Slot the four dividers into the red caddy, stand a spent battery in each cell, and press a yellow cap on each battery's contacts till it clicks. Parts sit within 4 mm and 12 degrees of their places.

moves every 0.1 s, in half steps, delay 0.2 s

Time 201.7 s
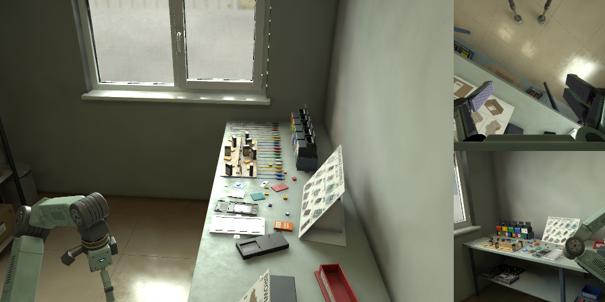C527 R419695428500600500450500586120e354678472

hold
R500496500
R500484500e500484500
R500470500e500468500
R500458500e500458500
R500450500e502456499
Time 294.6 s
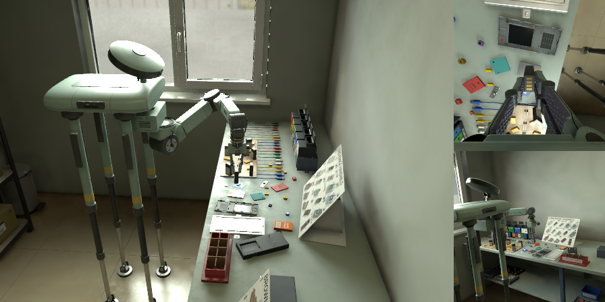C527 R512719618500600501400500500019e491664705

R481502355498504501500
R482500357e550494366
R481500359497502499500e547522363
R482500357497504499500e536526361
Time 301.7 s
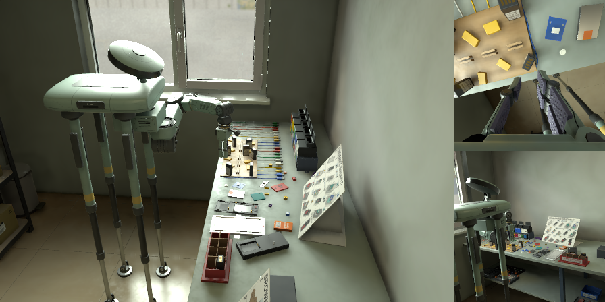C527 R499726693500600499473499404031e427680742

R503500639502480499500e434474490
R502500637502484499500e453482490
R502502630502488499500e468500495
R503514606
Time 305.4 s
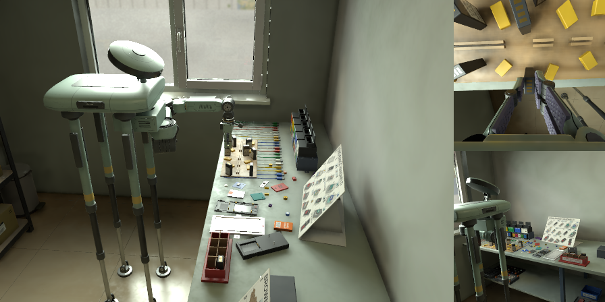C527 R504740736500600500487500401019e414685742

R500424500
R500404489500502500500
R497412449500508500500
R493440406501514502500
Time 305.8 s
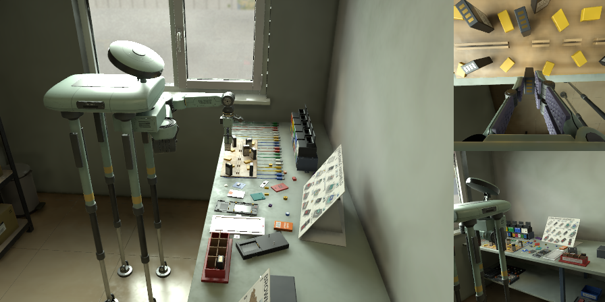C527 R504726735501600500487500401019e415678741

R491468379501518502500
R492490370498520501500
R490500364498522501500
R490502366498522501500
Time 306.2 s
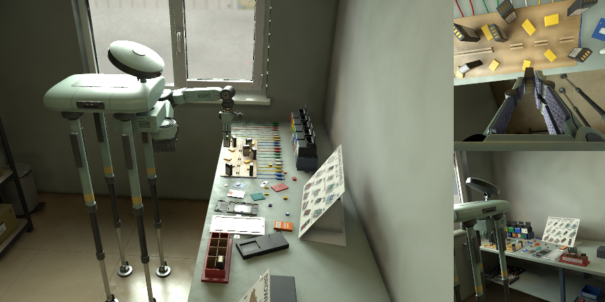C527 R503717712500600501475501403019e418672740

R490500364498524501500
R490500366498526501500
R492500366498526501500
R492500366498528501500
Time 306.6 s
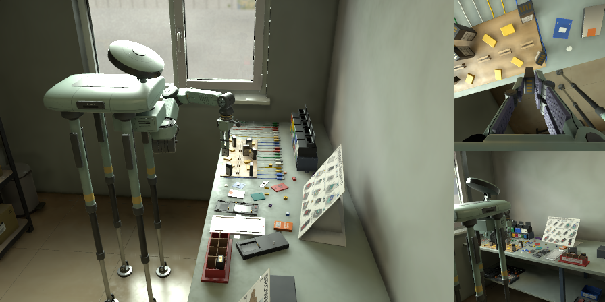C527 R500717683500600501458501409019e430667738

R490500364498530501500
R490500364498530501500e626502465
R491500364496530500500e635510451
R492502366496530500500e636510436
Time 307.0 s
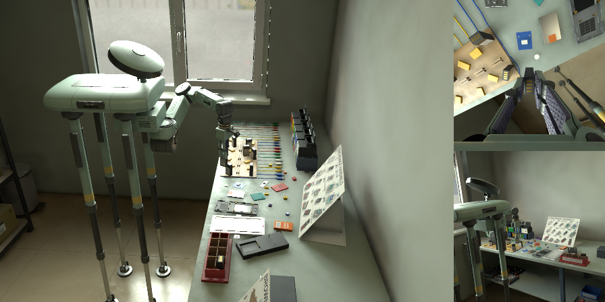C527 R499717655500600501440501420019e453662732

R490500364498530501500e637508418
R489500363498530501500e626496401
R490500366498530501500e618506389
R490500366497532499500e609514378
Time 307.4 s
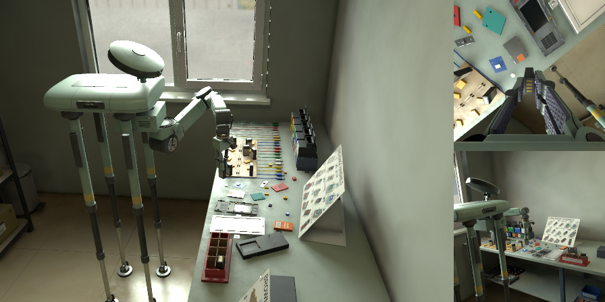C527 R497717626500600501424500435019e481662714

R491500364497532499500e589502370
R491500368499530498500e566490368
R489498369497528499500e552492370
R491498364497530499500e552520359
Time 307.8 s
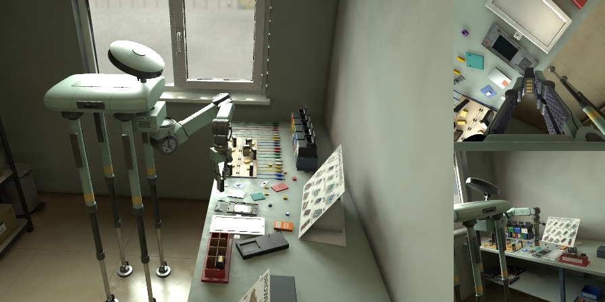C527 R495717598500600501411500454019e501662687

R492498366498528501500e543532358
R492502366498528501500e523518362
R492500366497526499500e505506365
R491498364497526499500e495506367
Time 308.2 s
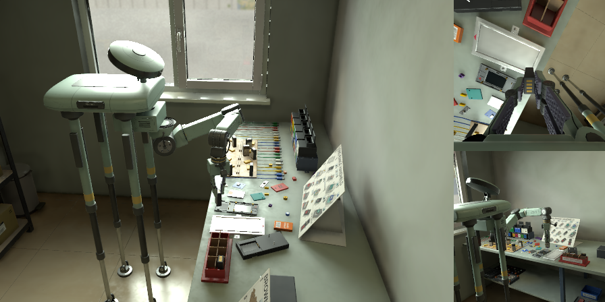C527 R493717569499600501403499474019e510666657

R492500366497524499500e484508371
R492500366497524499500e474512368
R491500364497522499500
R492500366497520499500
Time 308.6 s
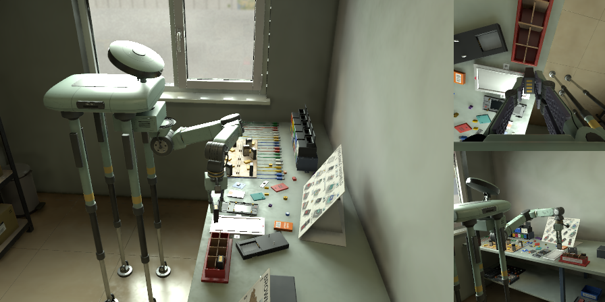C527 R491717540499600501400499492019e507668628

R494500369499518496500e435500379
R493500374497516497500
R495502394497510497500
R498508419
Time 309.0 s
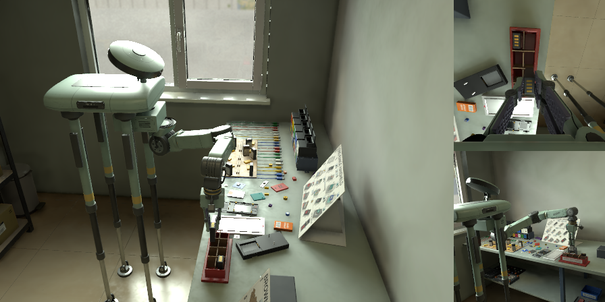C527 R488716512499600501400499506019e493670601

R502512450497502499500
R503516475
R505512491
hold
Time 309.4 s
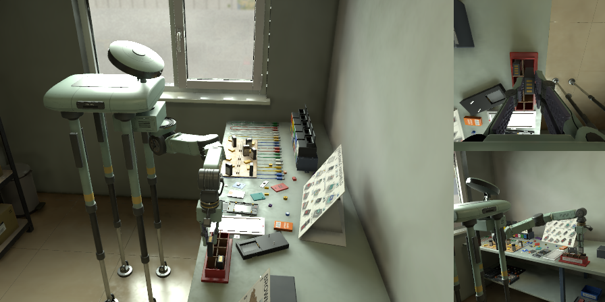C527 R488719500500600500400500508019e484673589

hold
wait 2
R500506500
R499514498502500499500
R499528498
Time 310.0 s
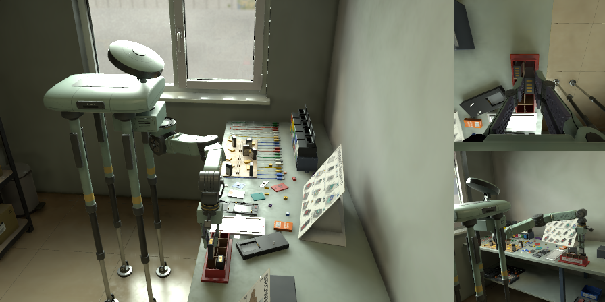C527 R488720500500600500400500508019e484673589

R497538499
R500546500
R501550502
R500548500
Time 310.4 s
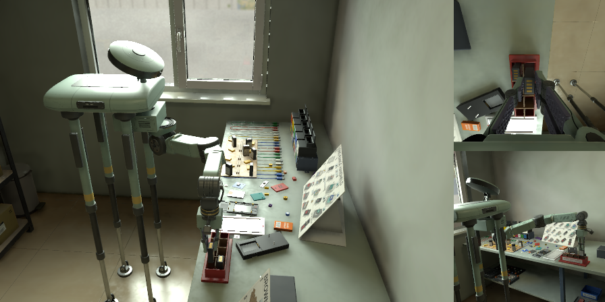C527 R488727500500600501400500508019e485677589

R500544500
R500532500
R500522500
R500512500
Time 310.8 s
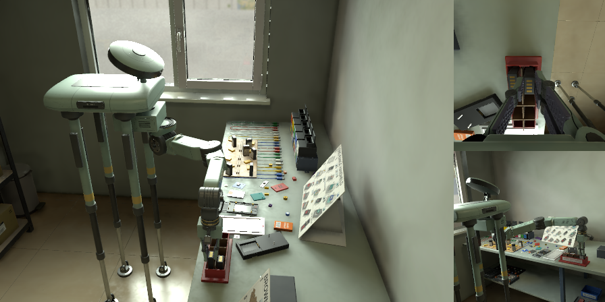C527 R488737500500600501400500508019e487681589

R500508500
hold
R500502500500500500510
R500502500500500500504
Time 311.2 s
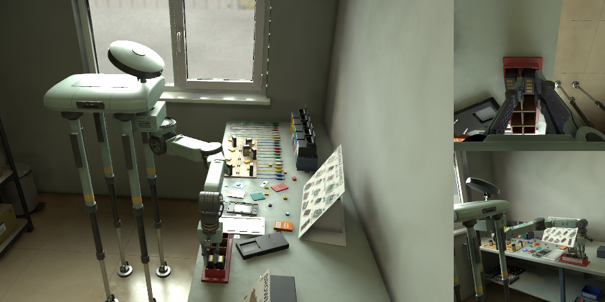C527 R488739500500600501400500508019e487682589

hold
hold
hold
hold
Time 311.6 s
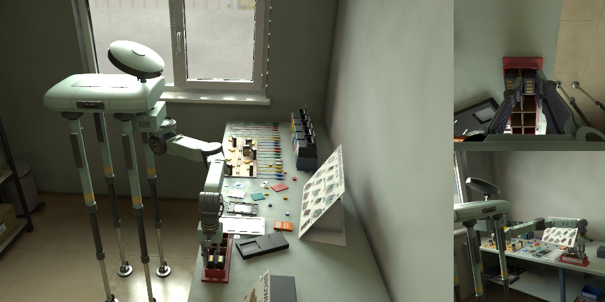C527 R488740500500600501400500508024e487682590

R500480500
R500460506500498500500
R502444533500494500500
R506446569500492500507
R510462601500488500500
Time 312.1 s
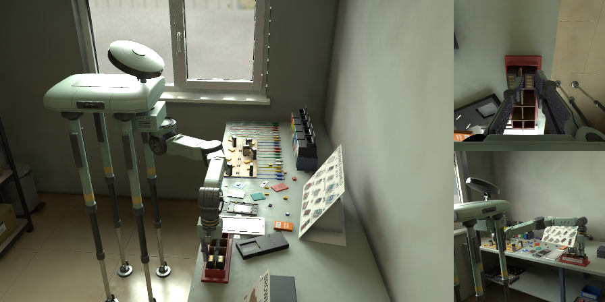C527 R488732502500600501400500506024e489678592

R512486622500486500500
R511498631501484502500
R510500634501482502500
R509498632501480502500
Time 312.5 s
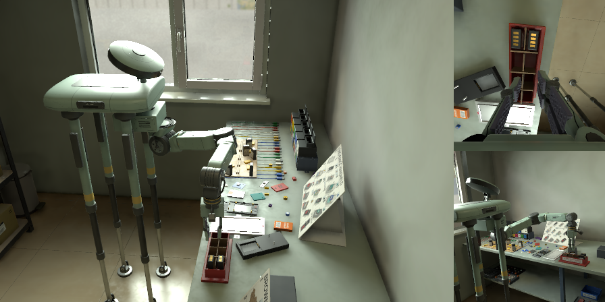C527 R490727527501600499400501497031e503672616

R509500632503480501500
R509500632503480503500
R509500632503478503500
R511500631503478501500
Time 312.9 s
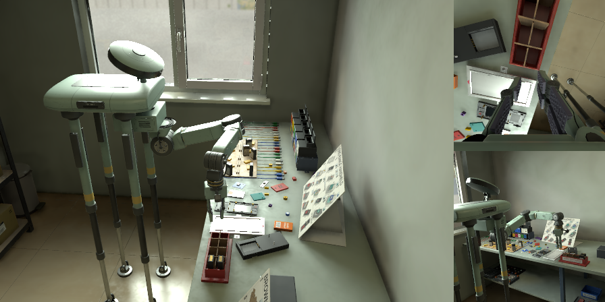C527 R492727555501600499402501482031e510668644

R510498634501478502500
R510498634501476502500
R510500634503476501500
R510500634503476501500
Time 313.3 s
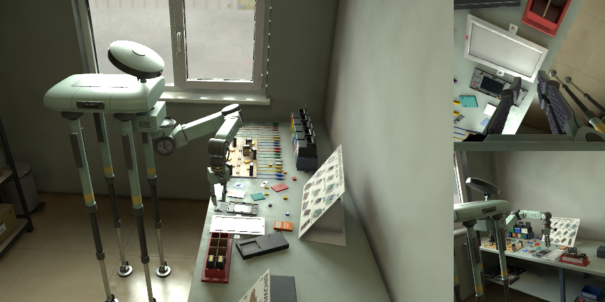C527 R494727583501600499406500466031e508667673

R509500632501478502500e445518633
R510500634501478502500
R509500632503480501500
R510500634503480501500
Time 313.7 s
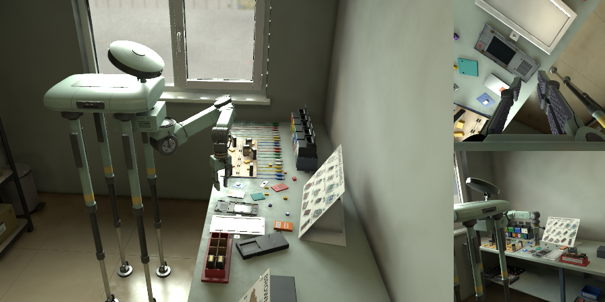C527 R496727611500600499413500451031e496669702

R510498634503480501500
R511498631503480501500
R511500631501482502500
R511500631500484500500
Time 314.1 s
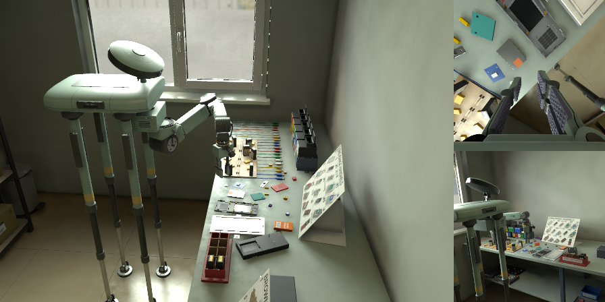C527 R498726639500600500421500439031e474675726

R510500634502486499500e370510558
R510500629503488501500e377500542
R509502621503492501500
R507514600e419516519
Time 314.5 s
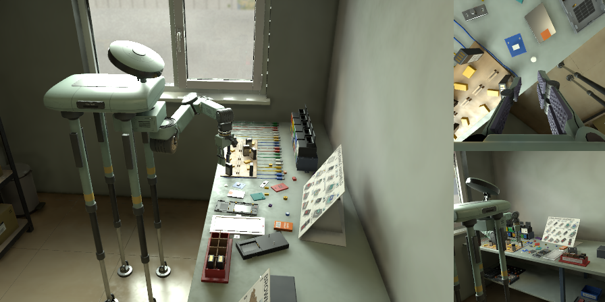C527 R500726667500600499428500431031e447679739

R507526572e435494510
R505528541e459488505
R501524519
hold
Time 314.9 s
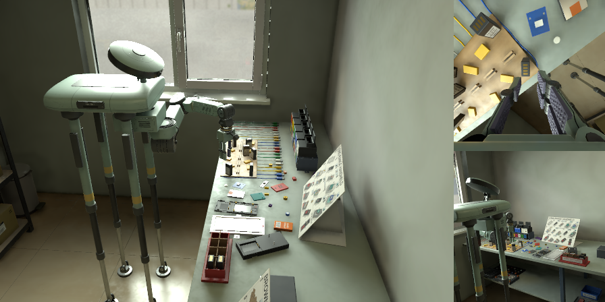C527 R501731683500600500429500430031e433680742

R501504502
hold
hold
hold
R511504489
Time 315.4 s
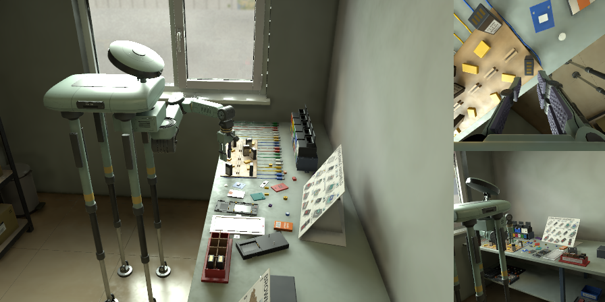C527 R501732684500600500429500430031e432681742

R521510481
R521526481
R512538487
R504532494
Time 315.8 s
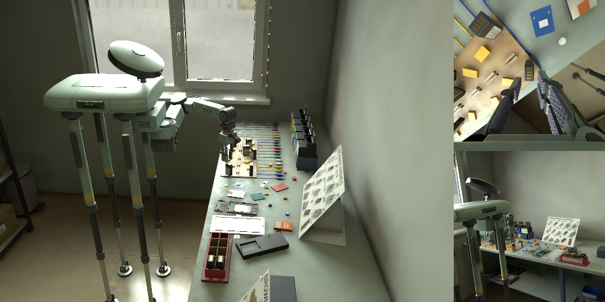C527 R504735681500600500429500430031e438681741

R501522497
hold
hold
hold
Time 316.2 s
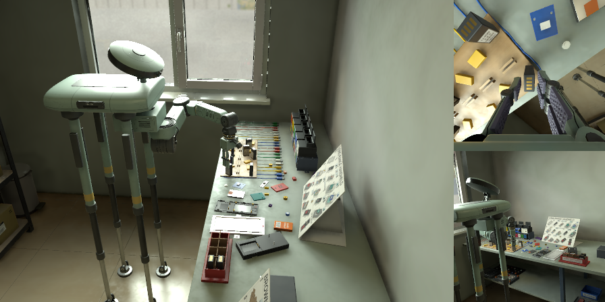C527 R505740680500600500429500430031e439683741

R500500500500500500485
hold
hold
hold
hold
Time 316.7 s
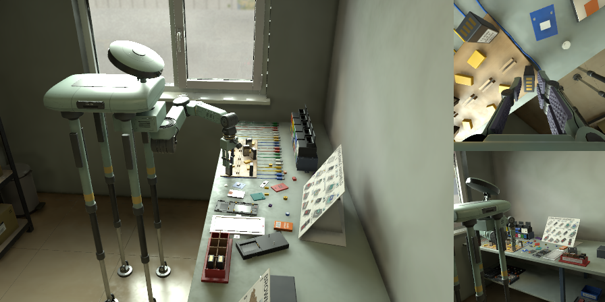C527 R505740680500600500429500430023e439683741

hold
R500500500499498498495
hold
R500500500500500500500
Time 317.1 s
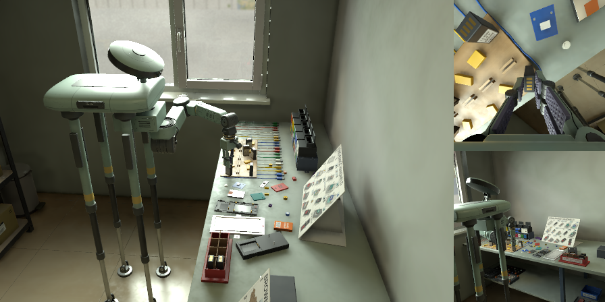C527 R505740680500600500429500430019e438684741

hold
hold
hold
hold
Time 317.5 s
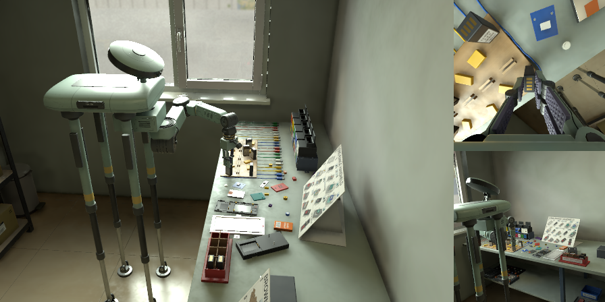C527 R505740680500600500429500429019e439683741

R500480500
R500456500
R500424500
R500402489500504500500
R498412447500508500500
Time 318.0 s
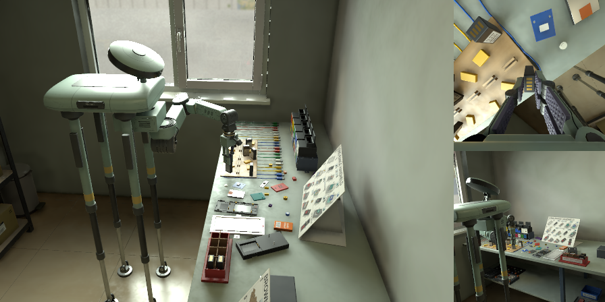C527 R505731680500600500429500429019e438679741

R496442403500512500500
R495472377500516500500
R494490365498518501500
R494498365498520501500
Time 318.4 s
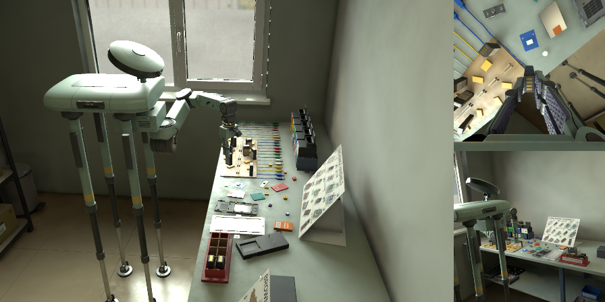C527 R504717663501600501423501436019e451668735

R494500365498522501500e613472427
R494500365498522501500e623500419
R493500363498522501500e622506405
R494500365498524501500e610504392
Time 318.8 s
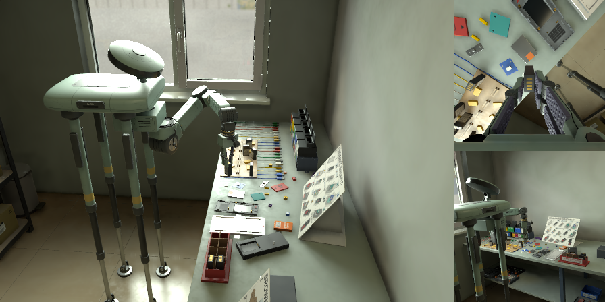C527 R503717634500600501414500448019e476663719

R493498363499524498500e606514381
R493500361497524499500e591512372
R494502365497524499500e568498372
R495500362497526499500
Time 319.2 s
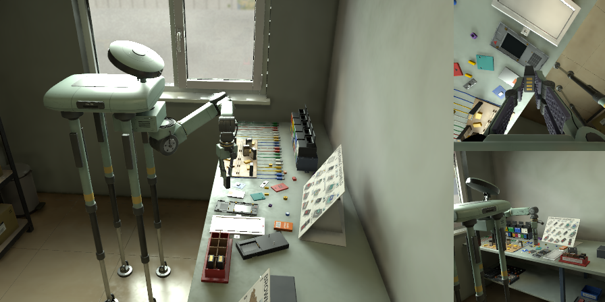C527 R502717605500600501407500464019e498664694

R495498362497526499500
R495500362498524501500
R494500365500524500500
R495500362499524498500
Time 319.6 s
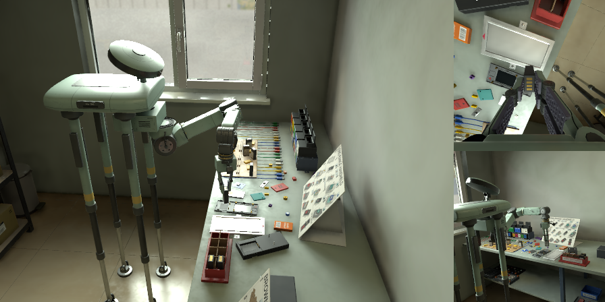C527 R500717576499600500402499481019e508663665

R497500366497520497500
R496500364497520499500
R494500365497518499500
R494500365497516499500
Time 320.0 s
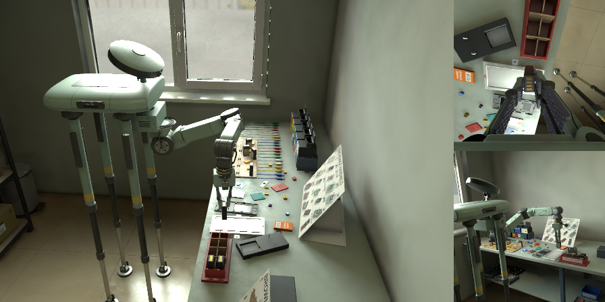C527 R499716543499600501400499499019e507664636

R497500372497514499500
R498504391499510498500
R499510416
R501516448
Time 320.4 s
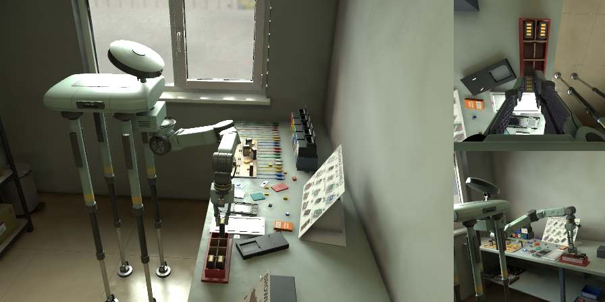C527 R498716520499600501400499508019e498668609

R503520475
R503514492
hold
hold
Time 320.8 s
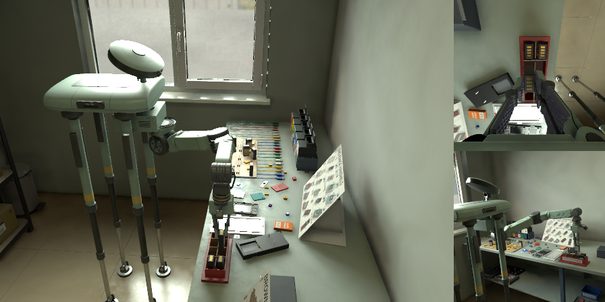C527 R497720512500600500400500508019e494670602

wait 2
R500506500
R500514500
R500526500
R500536500
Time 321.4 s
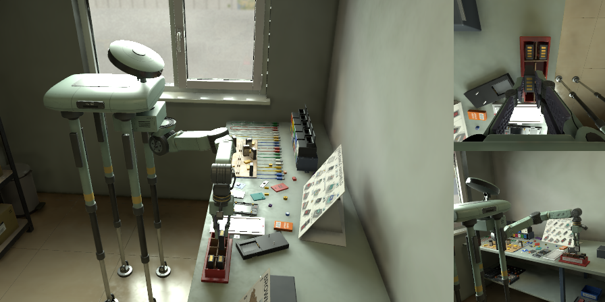C527 R497721512500600500400500508019e495671602

R500546500500502500500
R500552500
R500548500
R501542502
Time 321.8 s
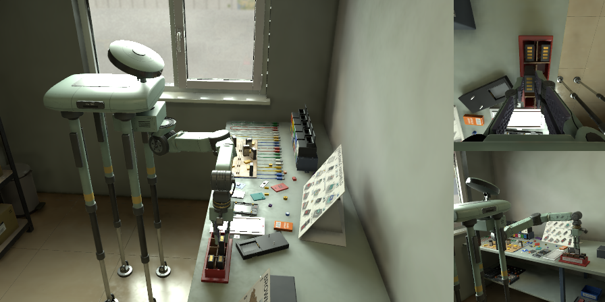C527 R498730512500600500400500509019e497675602

R501532502
R500522500
R500514500
R500508500
